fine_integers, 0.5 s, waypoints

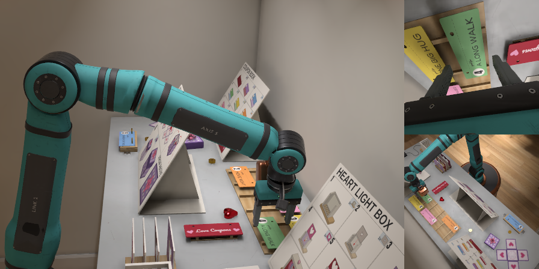R 663 -168 53, 5 26 -97, -98 22 0, 75. Base. Camera 46 -1157 727, 36 86 -36, 93 -37 3
66337,-16799,5323,-18309,22856,2478,7488,0,0,0

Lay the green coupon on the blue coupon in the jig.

66335,-16690,2660,-18304,22847,2455,7488,-1,0,0
